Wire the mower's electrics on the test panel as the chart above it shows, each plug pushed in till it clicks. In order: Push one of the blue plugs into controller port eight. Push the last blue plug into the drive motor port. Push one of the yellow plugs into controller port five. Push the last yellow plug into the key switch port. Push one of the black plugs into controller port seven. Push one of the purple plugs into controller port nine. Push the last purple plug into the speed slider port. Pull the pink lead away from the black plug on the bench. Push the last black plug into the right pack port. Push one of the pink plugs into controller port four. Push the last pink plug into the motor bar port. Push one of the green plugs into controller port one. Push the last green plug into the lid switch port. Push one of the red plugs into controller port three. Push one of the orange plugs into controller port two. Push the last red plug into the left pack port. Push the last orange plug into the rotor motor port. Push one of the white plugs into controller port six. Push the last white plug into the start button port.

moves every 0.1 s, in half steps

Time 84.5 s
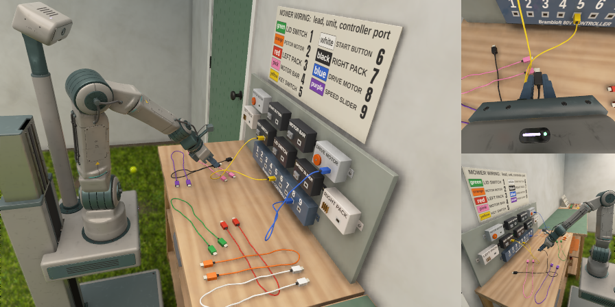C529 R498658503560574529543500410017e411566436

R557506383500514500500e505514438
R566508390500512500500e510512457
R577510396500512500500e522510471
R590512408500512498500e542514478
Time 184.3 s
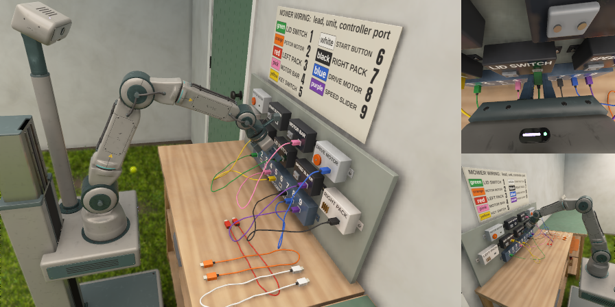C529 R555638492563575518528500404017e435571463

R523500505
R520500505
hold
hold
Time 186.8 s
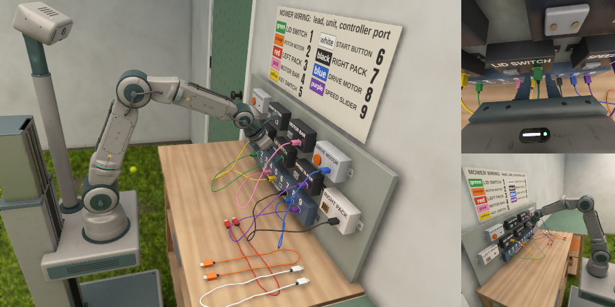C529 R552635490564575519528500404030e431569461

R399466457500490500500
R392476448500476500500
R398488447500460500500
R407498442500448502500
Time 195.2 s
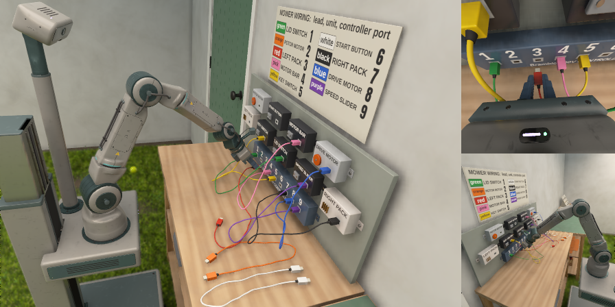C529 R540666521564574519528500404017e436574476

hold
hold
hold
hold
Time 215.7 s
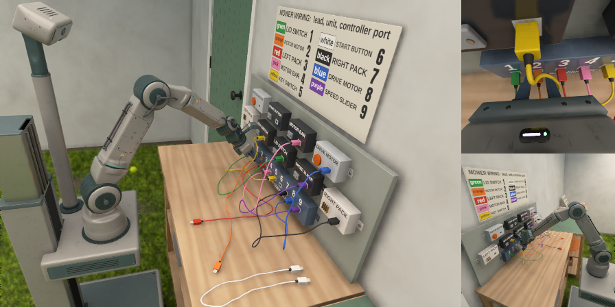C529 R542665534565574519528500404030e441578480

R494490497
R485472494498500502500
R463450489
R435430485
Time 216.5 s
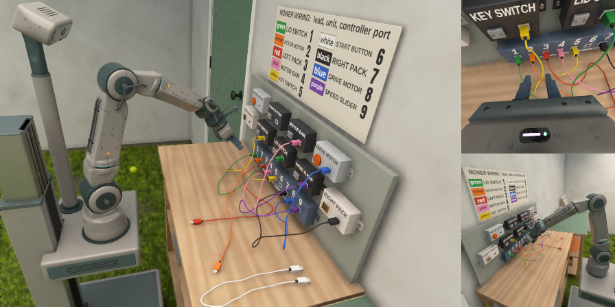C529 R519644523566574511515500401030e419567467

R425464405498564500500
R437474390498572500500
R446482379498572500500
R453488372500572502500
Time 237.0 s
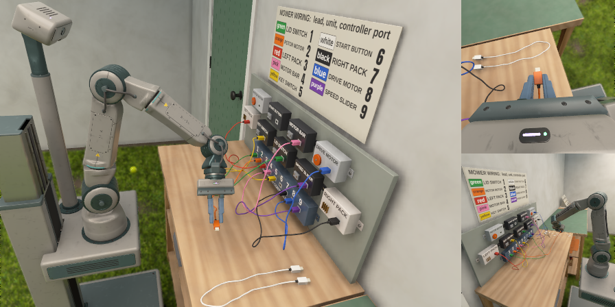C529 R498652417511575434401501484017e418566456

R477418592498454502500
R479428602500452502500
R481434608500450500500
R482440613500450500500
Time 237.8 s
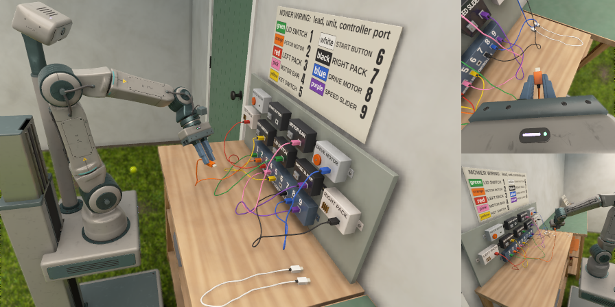C529 R491627463551574456435499424017e389565443

R496458629502450500500
R498462629500450500500
R501464632500450500500
R505466632502450500500
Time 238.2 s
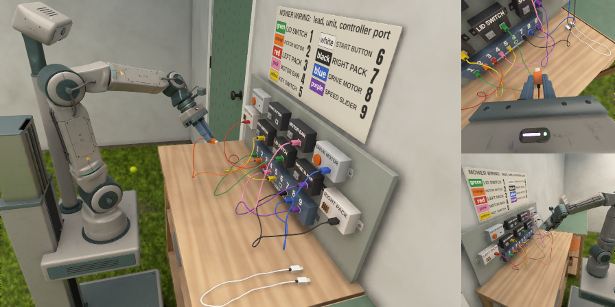C529 R491618490563574477466500406017e390565443

R509468633502450500500
R515470633500448500500
R524472633500448500500
R530476632502450500500
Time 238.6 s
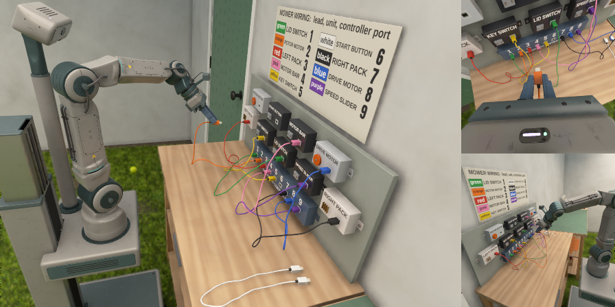C529 R494612517567574500501499400017e396564449

R540480627502454500500
R551482622500456498500
R567486613500466498500
R583490601
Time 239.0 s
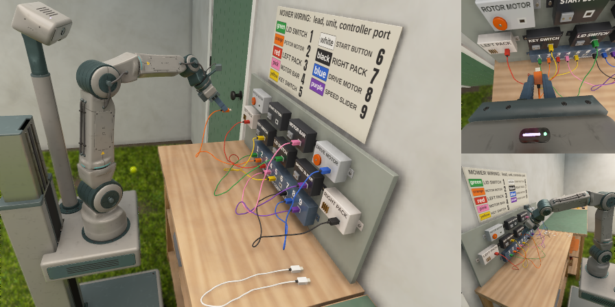C529 R502609538565574517526499403017e408564461

R597496583
R608502564502500500500e578534588
R601504543
R581504528
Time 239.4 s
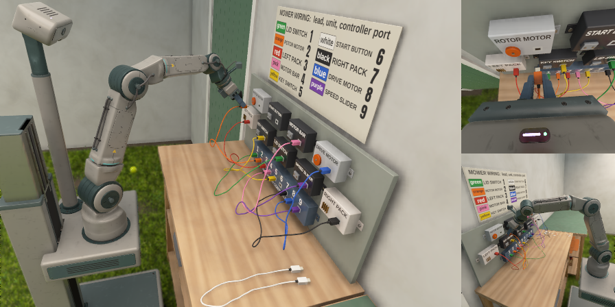C529 R524609554564575519528500404017e423571479

R553504512
R526502502
hold
hold
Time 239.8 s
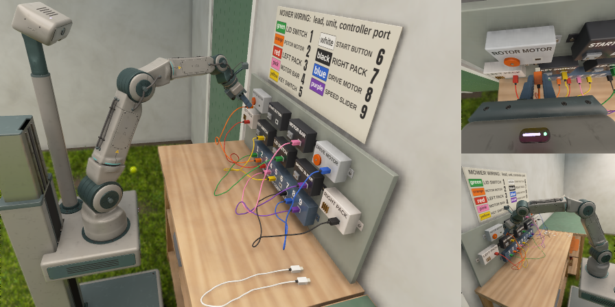C529 R529609554564574519528500404017e428573482

hold
hold
hold
hold
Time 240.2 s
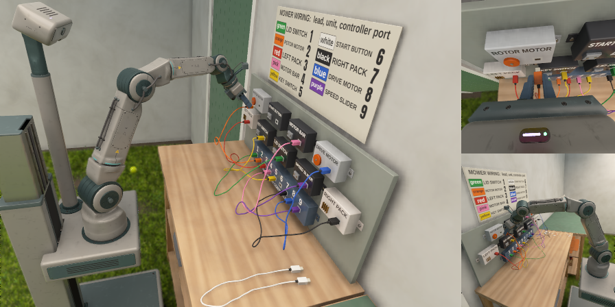C529 R529609554564574519528500404017e428573482

hold
hold
hold
hold
R500498500
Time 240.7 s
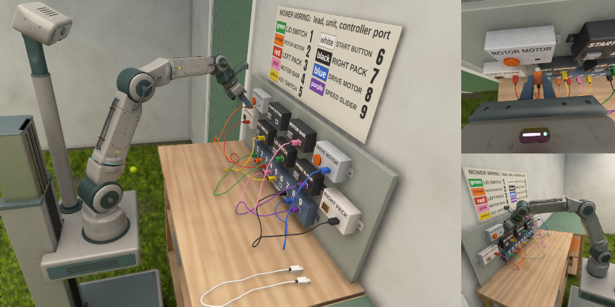C529 R529609554564574519528500404017e428573482

R504496501
R506494501
R508492501
R510494501
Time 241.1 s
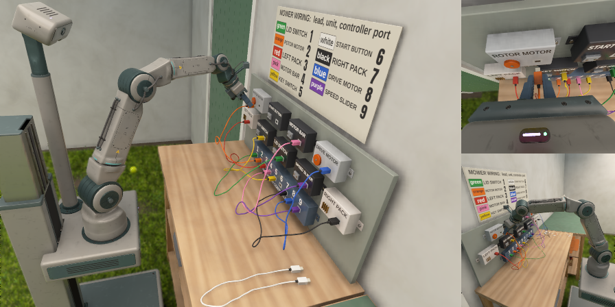C529 R530608555564574519528500404017e429574483

R512496502
R512500502
R512502502
R512502504
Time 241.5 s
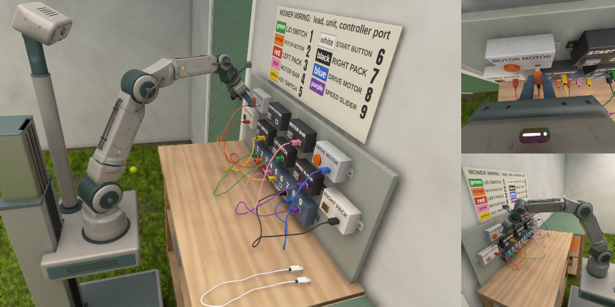C529 R532608555564574519528500404017e431575484

R512504504
R510504503
R512502502
R512500502
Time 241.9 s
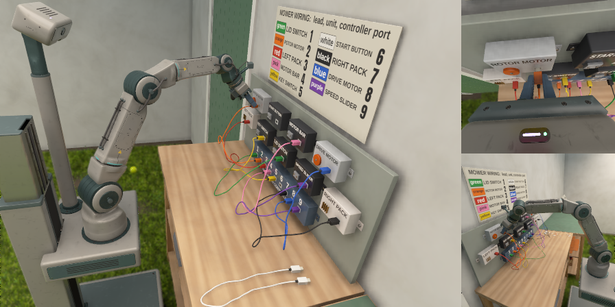C529 R534609556564574519528500404017e433576485

R516500504
R518502505500500498500
R520502505
R521502505
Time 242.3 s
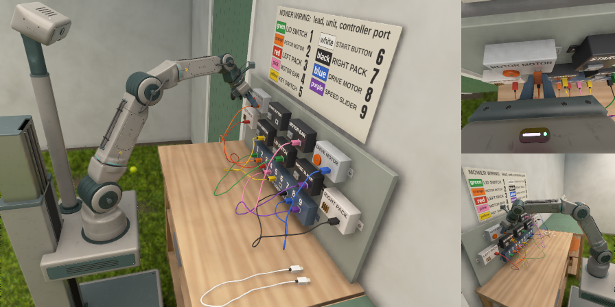C529 R535609556563575518528500404017e435577487

R525502506
R523502505
R525502506
hold
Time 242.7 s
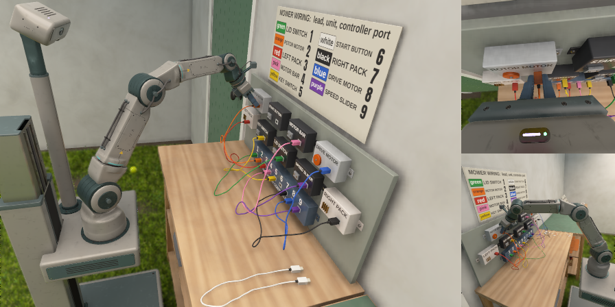C529 R536608556562576518528500404017e436579488

R506504503500500500500
hold
hold
hold
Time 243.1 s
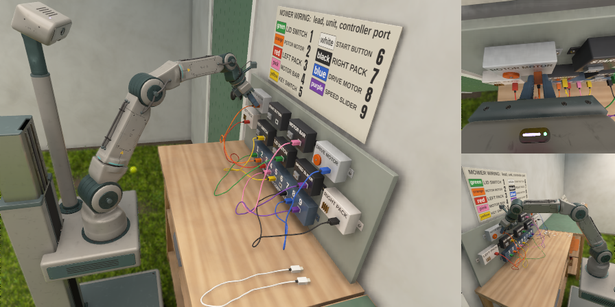C529 R536608556562576518528500404017e436578487

hold
R506504501
R502502500500500500500
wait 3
R500500500
hold
hold
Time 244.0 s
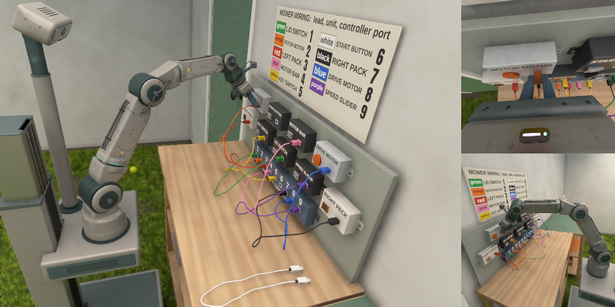C529 R536608556562576518528500404017e436578487

hold
R500500500500500500513
hold
hold
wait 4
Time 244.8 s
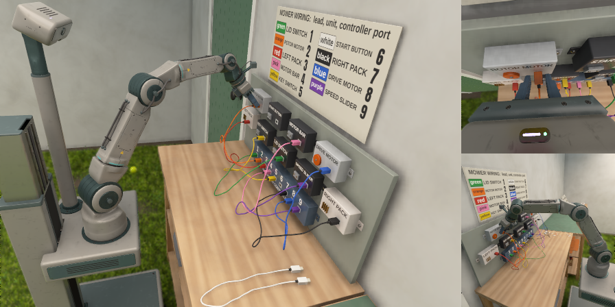C529 R536608556562576518528500404030e436578487

hold
R496496497
R481484493
R460474480
R441478447
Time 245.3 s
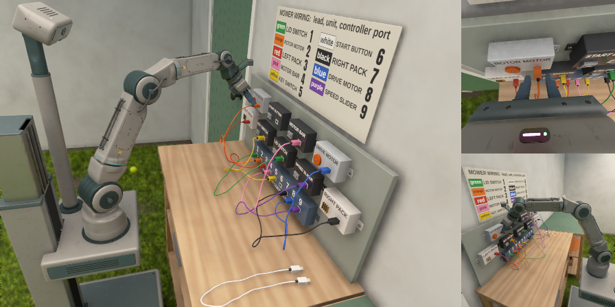C529 R532606555562576518528500404030e432576485

R436496414
R445516389500500502500
R458534381499500506500
R471544377496500514500
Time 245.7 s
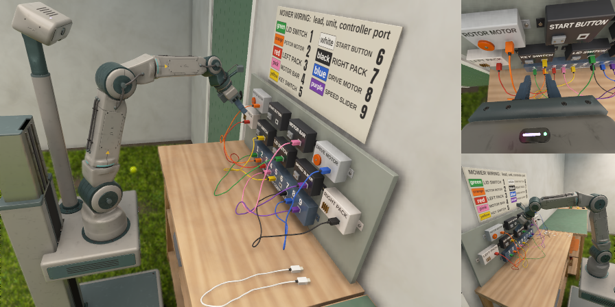C529 R521610532561577518528500404030e418567468

R473544375493500519500
R478542374493498521500
R482542374493498521500
R486542371493500521500
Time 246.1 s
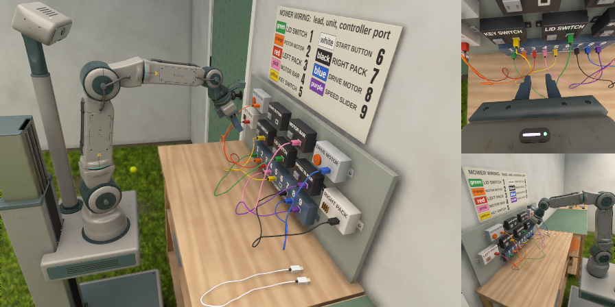C529 R516618506549586515530499404030e410564458

R490542373495500521500
R492540374495500520500
R496538372494498517500
R498540372494498515500
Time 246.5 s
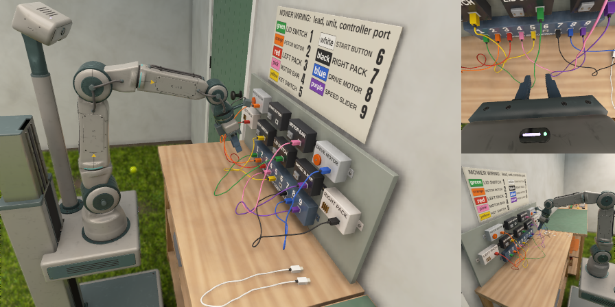C529 R515626483539591512530500405030e407564454

R502540373496498512500
R506540374497500510500
R508538372497500508500
R512540374
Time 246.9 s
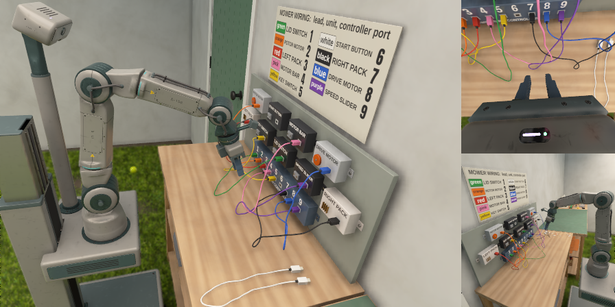C529 R516635454531594510531500405030e410564452

R516540375500498500500
R522540376501498496500
R526540376501498492500
R529542379502500488500
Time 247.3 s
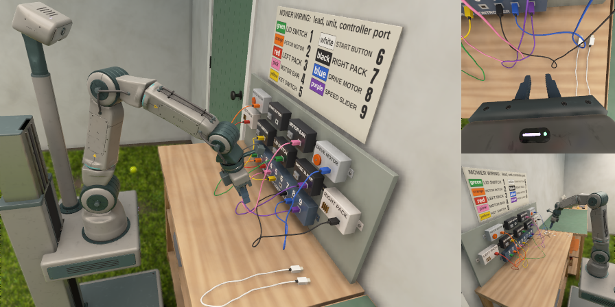C529 R520642432534593512533500405030e419566451

R535544382504500484500
R543546385507498481500
R548548388507498479500
R557554397508498475500
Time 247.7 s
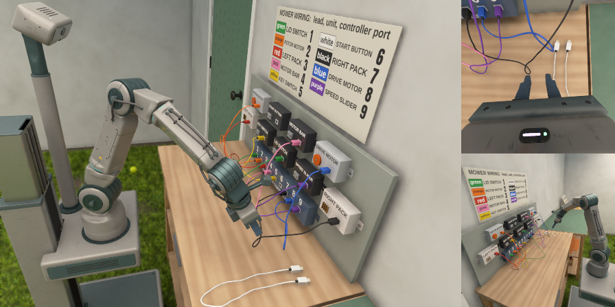C529 R530653405546587517534501406030e434570445

R569560411508500471500e581544443
R582568435510500469500e579550441
R586568464510498471500e572552446
R574556492
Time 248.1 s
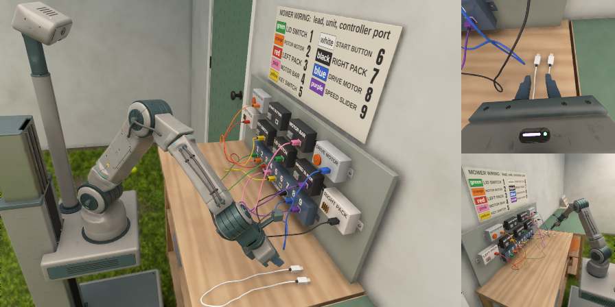C529 R546666393562575523535501406030e450580433

R553538510501500492500
R528518516
hold
hold
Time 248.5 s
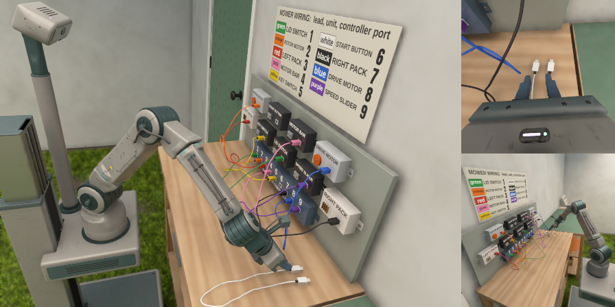C529 R551670395563574523535500406030e455584431

hold
hold
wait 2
R519512511500500500503
R536524519500502500500
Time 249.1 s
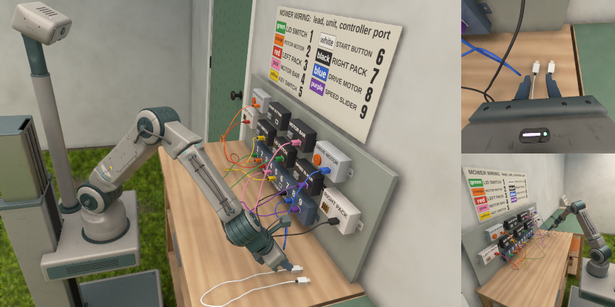C529 R553671396563574523535500406033e456585431

R547540525
R543542522500502500500
R534544517500502500500
R521538509
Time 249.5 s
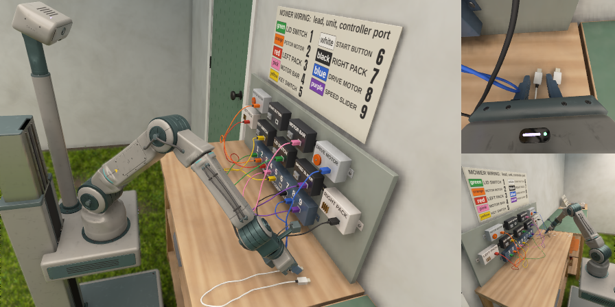C529 R561679400563574522533500406033e462590431

R510522503
R502508500
hold
hold
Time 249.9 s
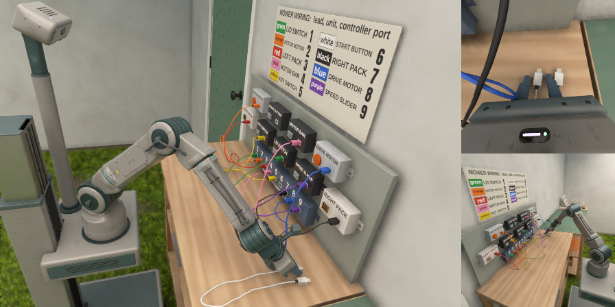C529 R562682400563574522533500406033e464592431

R500500500
hold
hold
R500500500500500500467
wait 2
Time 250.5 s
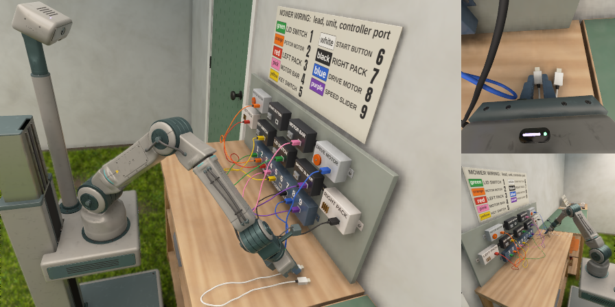C529 R562682400563574522533500406017e464592431

hold
R492490497
R481474489
R458456480
R431444476
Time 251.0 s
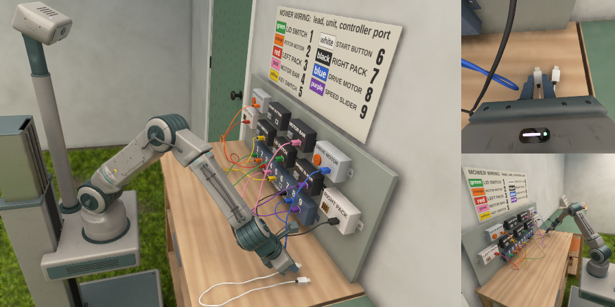C529 R558677398563574522533500406017e460589431

R405438484
R391438499
R390442523500502502500
R393446545
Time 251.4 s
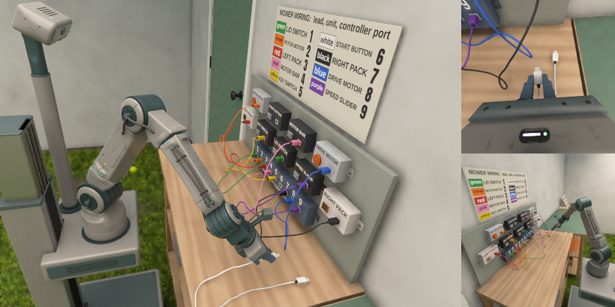C529 R537665397564574521532500405017e443576434

R399452568502502502500
R408458582
R419464598
R430468607500502500500
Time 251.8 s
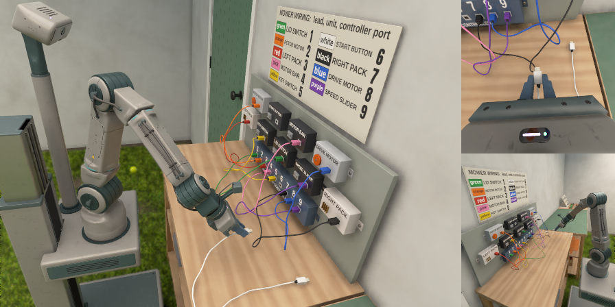C529 R520657411564574521531500405017e420566444

R443476615
R456480621
R472486625500500502500
R488492628500502502500
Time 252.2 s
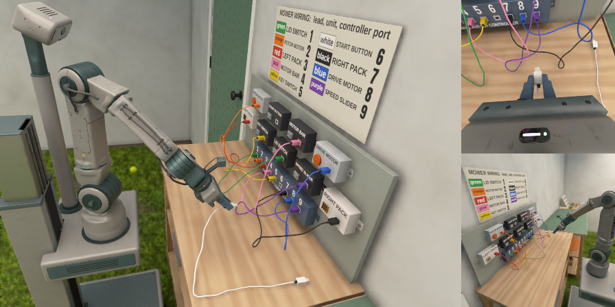C529 R509652438564574520529500404017e399564450

R508500628
R529508623500502500500
R550516614
R570524603
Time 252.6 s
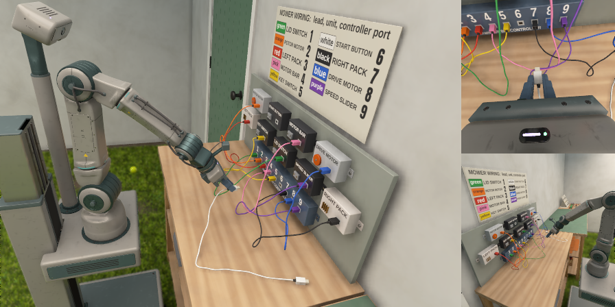C529 R514653463564575518528499404017e401564452

R589530587
R603534573
R609536560
R610538548
